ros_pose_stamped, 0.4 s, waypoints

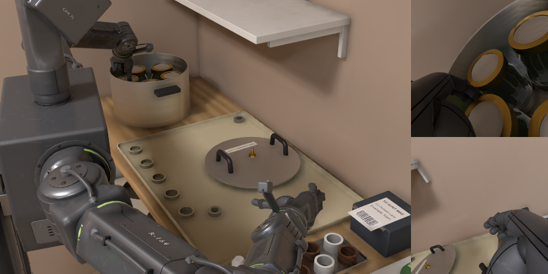R 443 -81 223, -8 94 -34, 100 9 0, 81, tips 12 -20 98, 17 98 99, 3 99 100, -10 99 97, -23 94 81. L 258 793 134, -1 0 -100, 3 -100 0, 67, tips 14 2 105, 21 -78 106, 6 -79 106, -9 -36 47, -18 -35 42. Base. Camera 93 -882 832, 21 85 -49, 97 -26 -3
right_pose: {position: {x: 0.4434, y: -0.0810, z: 0.2226}, orientation: {x: -0.554, y: -0.602, z: -0.388, w: 0.424}}
right_gripper: {position: 0.0806}
right_thumb: {thumb_x: 0.0122, thumb_y: -0.0199, thumb_z: 0.0982}
right_index: {index_x: 0.0174, index_y: 0.0985, index_z: 0.0991}
right_middle: {middle_x: 0.0034, middle_y: 0.0987, middle_z: 0.1000}
right_ring: {ring_x: -0.0103, ring_y: 0.0990, ring_z: 0.0968}
right_little: {little_x: -0.0233, little_y: 0.0941, little_z: 0.0812}
left_pose: {position: {x: 0.2580, y: 0.7928, z: 0.1335}, orientation: {x: -1.000, y: -0.017, z: 0.004, w: 0.002}}
left_gripper: {position: 0.0674}
left_thumb: {thumb_x: 0.0137, thumb_y: 0.0015, thumb_z: 0.1045}
left_index: {index_x: 0.0206, index_y: -0.0782, index_z: 0.1059}
left_middle: {middle_x: 0.0056, middle_y: -0.0787, middle_z: 0.1058}
left_ring: {ring_x: -0.0089, ring_y: -0.0359, ring_z: 0.0469}
left_little: {little_x: -0.0184, little_y: -0.0349, little_z: 0.0424}
base: {forward: 0.0000, left: 0.0000, turn_left: 0.000}

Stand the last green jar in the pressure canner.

right_pose: {position: {x: 0.4429, y: -0.0818, z: 0.2231}, orientation: {x: -0.553, y: -0.602, z: -0.389, w: 0.425}}
right_thumb: {thumb_x: 0.0122, thumb_y: -0.0201, thumb_z: 0.0981}
right_index: {index_x: 0.0173, index_y: 0.0984, index_z: 0.0991}
right_middle: {middle_x: 0.0034, middle_y: 0.0986, middle_z: 0.1000}
right_ring: {ring_x: -0.0103, ring_y: 0.0988, ring_z: 0.0968}
right_little: {little_x: -0.0236, little_y: 0.0971, little_z: 0.0787}
left_pose: {position: {x: 0.2574, y: 0.7909, z: 0.1315}, orientation: {x: -1.000, y: -0.008, z: 0.001, w: 0.003}}
left_gripper: {position: 0.0513}
left_thumb: {thumb_x: 0.0140, thumb_y: -0.0276, thumb_z: 0.1036}
left_index: {index_x: 0.0186, index_y: -0.0623, index_z: 0.1059}
left_middle: {middle_x: 0.0057, middle_y: -0.0648, middle_z: 0.1047}
left_ring: {ring_x: -0.0086, ring_y: -0.0356, ring_z: 0.0471}
left_little: {little_x: -0.0178, little_y: -0.0349, little_z: 0.0433}
base: {forward: -0.0001, left: 0.0003, turn_left: 0.000}
